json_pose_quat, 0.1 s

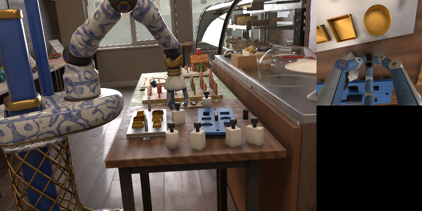R 406 -146 47, 0 0 -100, 94 35 0, 17, tips 0 -15 147, 13 8 147, -16 9 147. Base. Camera -184 -1176 411, 42 86 -27, 89 -46 -7
{"arm": {"position": [0.406, -0.146, 0.047], "rotation": [0.001, 0.572, 0.821, 0.000], "gripper": 0.017, "thumb": [0.000, -0.015, 0.147], "index": [0.013, 0.008, 0.147], "middle": [-0.016, 0.009, 0.147]}, "base": [0.000, 0.000, 0.000]}

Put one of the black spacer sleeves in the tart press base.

{"arm": {"position": [0.397, -0.130, 0.074], "gripper": 0.001, "thumb": [0.000, -0.004, 0.141], "index": [0.000, -0.001, 0.138], "middle": [-0.002, 0.001, 0.139]}}
